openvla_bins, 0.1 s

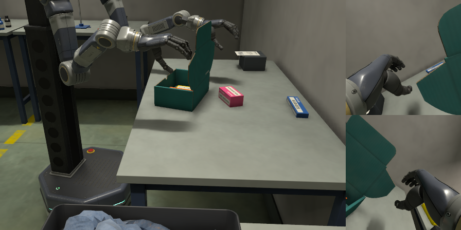R 19 -168 1018, 63 74 25, 77 -56 -30, 60, tips 15 10 125, 21 84 126, 4 85 125, -13 85 121, -28 87 109. L 233 -309 1345, 55 83 -2, -76 51 40, 61, tips 15 -9 124, 21 -85 125, 4 -85 126, -12 -85 122, -27 -83 111. Base. Camera 1299, 1 -90 -44

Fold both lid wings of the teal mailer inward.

136 132 124 137 138 130 159 128 128 128 128 128 128 128 128 128 128 128 128 128 128 128 128 128 128 128 128 128 161 128 128 128 128 128 128 128 128 128 128 128 128 128 128 128 128 128 128
